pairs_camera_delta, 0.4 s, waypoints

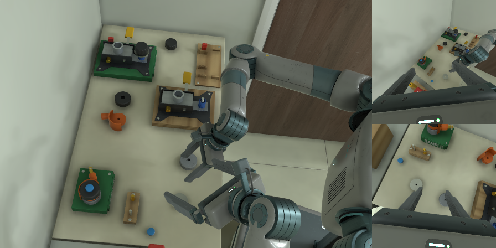R 4 136 1337, -48 51 71, -13 -85 52, 76. L 19 127 942, -52 -13 85, 78 -49 40, 128. Base. Camera 2049, 8 -54 -84

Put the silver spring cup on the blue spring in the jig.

R: position x=-18 y=+78 z=-24 rotation rx=+0.3 ry=+1.2 rz=-4.8 | L: position x=+0 y=+0 z=+0 rotation rx=+0.0 ry=+0.0 rz=+0.1 | base forward=+0 left=+0 turn_left=+0.0
